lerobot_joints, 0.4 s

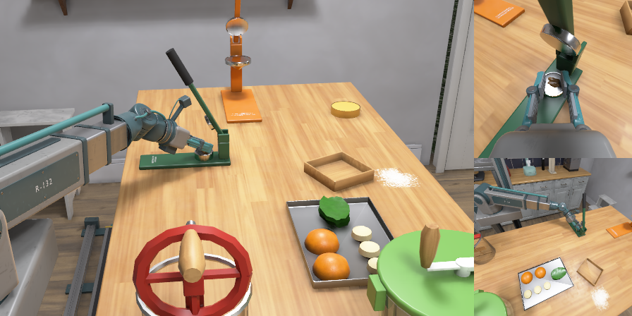R joints -67 83 78 67 -45 -38 -124, 445 664 50, 69 50 -53, 59 -81 0, 28. Torso joints 669. Camera 438 -736 689, 6 90 -44, 100 -8 -1
{"j1.pos": -66.6, "j2.pos": 82.9, "j3.pos": 78.0, "j4.pos": 66.6, "j5.pos": -45.0, "j6.pos": -37.7, "j7.pos": -124.1, "grip.pos": 29, "t1.pos": 668.6}

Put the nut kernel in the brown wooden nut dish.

{"j1.pos": -63.5, "j2.pos": 86.5, "j3.pos": 65.3, "j4.pos": 54.1, "j5.pos": -39.9, "j6.pos": -45.9, "j7.pos": -133.6, "grip.pos": 23, "t1.pos": 668.6}
